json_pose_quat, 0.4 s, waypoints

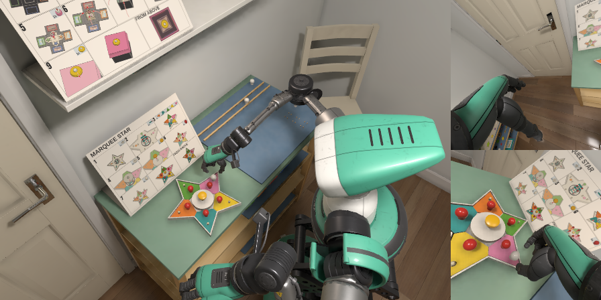R 520 -165 72, -1 -1 -100, 99 16 -1, 23, tips 15 20 124, 15 74 125, 6 44 68, -10 41 60, -21 40 54. L 382 371 427, 0 0 -100, -99 -16 0, 96, tips 15 12 123, 21 -106 124, 4 -106 125, -13 -107 122, -28 -104 102. Base. Camera 317 569 1158, 13 -61 -78, -98 -20 0
{"right": {"position": [0.520, -0.165, 0.072], "rotation": [0.002, 0.646, 0.763, -0.007], "gripper": 0.023, "thumb": [0.015, 0.020, 0.124], "index": [0.015, 0.074, 0.125], "middle": [0.006, 0.044, 0.068], "ring": [-0.010, 0.041, 0.060], "little": [-0.021, 0.040, 0.054]}, "left": {"position": [0.382, 0.371, 0.427], "rotation": [0.002, 0.763, -0.646, 0.001], "gripper": 0.096, "thumb": [0.015, 0.012, 0.123], "index": [0.021, -0.106, 0.124], "middle": [0.004, -0.106, 0.125], "ring": [-0.013, -0.107, 0.122], "little": [-0.028, -0.104, 0.102]}, "base": [0.000, 0.000, 0.000]}

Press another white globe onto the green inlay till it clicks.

{"right": {"position": [0.502, -0.313, 0.086], "rotation": [0.001, 0.646, 0.763, -0.007], "gripper": 0.024, "thumb": [0.015, 0.019, 0.124], "index": [0.014, 0.075, 0.125], "middle": [0.006, 0.044, 0.074], "ring": [-0.010, 0.040, 0.065], "little": [-0.021, 0.039, 0.060]}, "left": {"position": [0.381, 0.371, 0.427]}}
